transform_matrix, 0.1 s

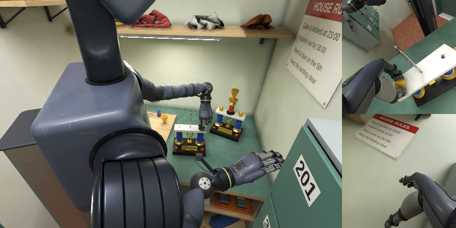R 469 -83 1138, 84 -2 -54, 54 -2 84, 96, tips 15 -12 123, 21 106 124, 4 106 125, -13 107 122, -28 104 102. L 482 379 969, 1 0 -100, 41 91 0, 18, tips 17 -30 124, 24 -63 125, 6 -62 125, -10 -42 57, -22 -42 51. Base. Camera 78 -361 1602, 24 80 -55, 96 -29 -1
right matrix: 0.029 0.536 0.844 0.469 1.000 -0.015 -0.024 -0.083 0.000 0.844 -0.536 1.138; gripper: 0.096; thumb: 0.015 -0.012 0.123; index: 0.021 0.106 0.124; middle: 0.004 0.106 0.125; ring: -0.013 0.107 0.122; little: -0.028 0.104 0.102
left matrix: -0.912 0.411 0.007 0.482 0.411 0.912 -0.002 0.379 -0.007 0.001 -1.000 0.969; gripper: 0.018; thumb: 0.017 -0.030 0.124; index: 0.024 -0.063 0.125; middle: 0.006 -0.062 0.125; ring: -0.010 -0.042 0.057; little: -0.022 -0.042 0.051
base: 0.000 0.000 0.000

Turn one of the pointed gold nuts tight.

right matrix: 0.028 0.536 0.844 0.469 1.000 -0.016 -0.023 -0.083 0.001 0.844 -0.536 1.138
left matrix: -0.780 0.626 -0.003 0.482 0.626 0.780 -0.003 0.378 0.000 -0.004 -1.000 0.969; gripper: 0.002; thumb: 0.014 -0.038 0.122; index: 0.023 -0.060 0.124; middle: 0.006 -0.058 0.124; ring: -0.011 -0.042 0.057; little: -0.021 -0.041 0.052
